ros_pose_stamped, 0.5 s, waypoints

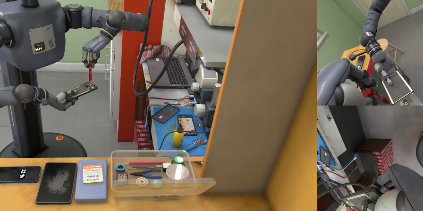R 394 -52 921, 7 99 16, 19 14 -97, 1, tips 15 37 124, 21 53 125, 4 53 126, -12 51 120, -27 49 109. L 414 17 1045, 3 -12 -99, 18 98 -11, 1, tips 15 -38 124, 24 -54 126, 6 -54 125, -10 -43 56, -22 -42 51. Camera 1371 -853 1711, -47 69 -55, 78 61 10
right_pose: {position: {x: 0.3942, y: -0.0518, z: 0.9206}, orientation: {x: -0.649, y: -0.033, z: -0.094, w: 0.754}}
right_gripper: {position: 0.0013}
right_thumb: {thumb_x: 0.0154, thumb_y: 0.0366, thumb_z: 0.1242}
right_index: {index_x: 0.0214, index_y: 0.0530, index_z: 0.1253}
right_middle: {middle_x: 0.0039, middle_y: 0.0528, middle_z: 0.1256}
right_ring: {ring_x: -0.0117, ring_y: 0.0511, ring_z: 0.1196}
right_little: {little_x: -0.0269, little_y: 0.0490, little_z: 0.1092}
left_pose: {position: {x: 0.4144, y: 0.0175, z: 1.0447}, orientation: {x: 0.089, y: 0.994, z: -0.059, w: 0.019}}
left_gripper: {position: 0.0013}
left_thumb: {thumb_x: 0.0153, thumb_y: -0.0381, thumb_z: 0.1239}
left_index: {index_x: 0.0242, index_y: -0.0544, index_z: 0.1255}
left_middle: {middle_x: 0.0064, middle_y: -0.0545, middle_z: 0.1250}
left_ring: {ring_x: -0.0100, ring_y: -0.0431, ring_z: 0.0558}
left_little: {little_x: -0.0219, little_y: -0.0415, little_z: 0.0507}

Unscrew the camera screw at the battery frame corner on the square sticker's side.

right_pose: {position: {x: 0.3941, y: -0.0518, z: 0.9210}, orientation: {x: -0.648, y: -0.033, z: -0.094, w: 0.755}}
right_gripper: {position: 0.0000}
right_thumb: {thumb_x: 0.0194, thumb_y: 0.0664, thumb_z: 0.1103}
right_index: {index_x: 0.0194, index_y: 0.0320, index_z: 0.1143}
right_middle: {middle_x: 0.0049, middle_y: 0.0458, middle_z: 0.1216}
right_ring: {ring_x: -0.0115, ring_y: 0.0489, ring_z: 0.1185}
right_little: {little_x: -0.0267, little_y: 0.0488, little_z: 0.1091}
left_pose: {position: {x: 0.4139, y: 0.0166, z: 1.0426}, orientation: {x: 0.089, y: 0.994, z: -0.059, w: 0.020}}
left_gripper: {position: 0.0000}
left_thumb: {thumb_x: 0.0169, thumb_y: -0.0470, thumb_z: 0.1209}
left_index: {index_x: 0.0223, index_y: -0.0496, index_z: 0.1235}
left_middle: {middle_x: 0.0062, middle_y: -0.0512, middle_z: 0.1231}
left_ring: {ring_x: -0.0101, ring_y: -0.0433, ring_z: 0.0557}
left_little: {little_x: -0.0212, little_y: -0.0408, little_z: 0.0514}
